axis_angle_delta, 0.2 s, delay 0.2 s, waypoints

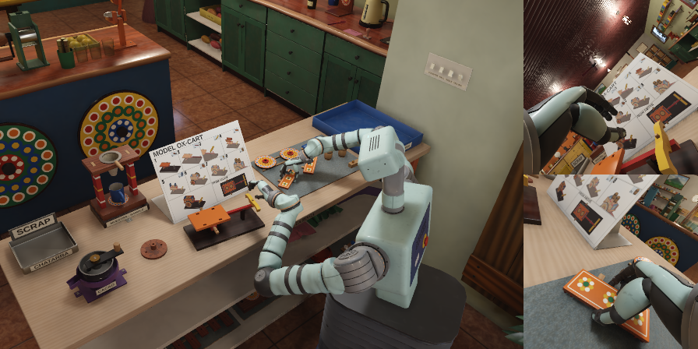R 585 -395 821, -3 35 -94, 100 9 0, 29, tips 12 10 105, 13 68 106, 5 36 62. L 577 -68 973, 66 -21 -72, -70 20 -69, 23, tips 13 -22 105, 18 -57 106, 3 -58 105. Base. Camera -68 1143 2088, 36 -71 -60, -88 -48 4

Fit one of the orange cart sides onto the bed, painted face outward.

right position: 0.1 0.0 0.8; rotation: 0.01 -0.05 1.00 0.9; gripper: 1.4; thumb: 0.1 0.7 -0.1; index: 0.0 -0.7 -0.1; middle: 0.1 0.0 -0.2
left position: 0.0 0.0 0.0; gripper: 2.3; thumb: 0.0 0.0 0.0; index: 0.0 0.0 0.0
base: 0.0 0.0 0.0
